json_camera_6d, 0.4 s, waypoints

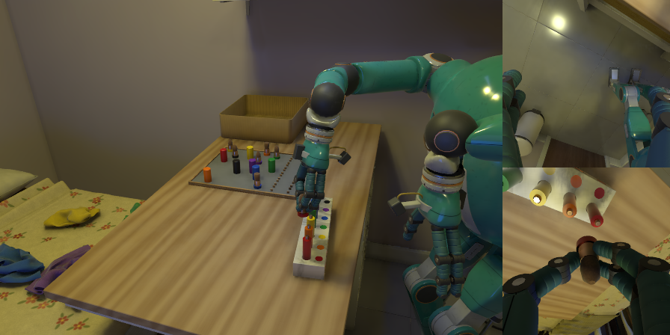R 116 80 871, -18 94 29, 24 33 -91, 10, tips 0 -13 144, 12 15 146, -12 12 146. L 310 160 683, 5 90 44, -8 -43 90, 126, tips 0 75 145, 12 -74 147, -12 -74 147. Camera 1411, -4 -90 -44
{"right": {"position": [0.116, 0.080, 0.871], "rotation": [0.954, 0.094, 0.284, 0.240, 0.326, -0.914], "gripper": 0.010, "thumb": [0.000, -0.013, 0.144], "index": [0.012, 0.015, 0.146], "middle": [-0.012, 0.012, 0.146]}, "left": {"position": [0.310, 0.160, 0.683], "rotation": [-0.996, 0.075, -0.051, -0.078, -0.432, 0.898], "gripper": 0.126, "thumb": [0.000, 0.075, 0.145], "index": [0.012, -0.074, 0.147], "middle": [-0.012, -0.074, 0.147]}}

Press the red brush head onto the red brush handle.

{"right": {"position": [0.123, 0.084, 0.853], "rotation": [0.952, 0.093, 0.291, 0.248, 0.320, -0.914], "gripper": 0.000, "thumb": [0.000, 0.010, 0.132], "index": [0.012, -0.006, 0.137], "middle": [-0.012, -0.005, 0.137]}, "left": {"position": [0.310, 0.161, 0.684], "rotation": [-0.996, 0.074, -0.049, -0.076, -0.433, 0.898], "gripper": 0.126, "thumb": [0.000, 0.075, 0.145], "index": [0.012, -0.074, 0.147], "middle": [-0.012, -0.074, 0.147]}}
